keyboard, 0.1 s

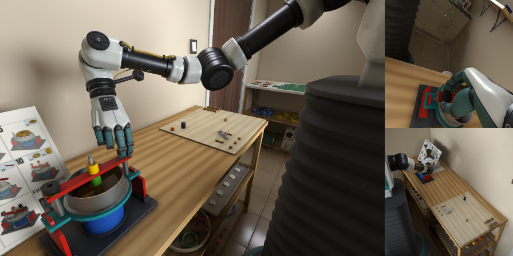R -174 248 403, -1 100 0, 55 0 -84, 25, tips 15 24 125, 24 64 126, 6 63 126, -10 40 66, -22 39 59. Base. Camera 425, 1 41 91, 100 -2 0

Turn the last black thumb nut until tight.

> x3 index 0 2 0
